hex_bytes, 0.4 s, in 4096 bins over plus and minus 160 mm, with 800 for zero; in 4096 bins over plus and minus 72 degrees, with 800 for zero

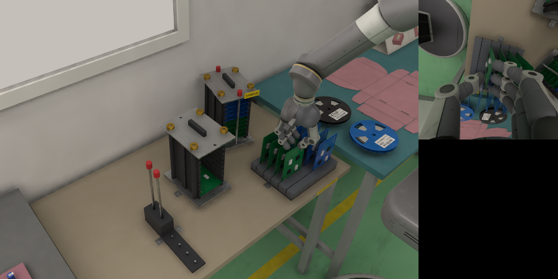R 294 856 974, 6 99 11, -78 -2 63, 11, tips 0 -18 176, 30 16 178, 0 16 178, -30 16 178. Base. Camera 1826, 1 66 75, 100 -1 0

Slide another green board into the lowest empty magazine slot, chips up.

7317D5895829896909EEE800800800800800800800800800800800800800800800
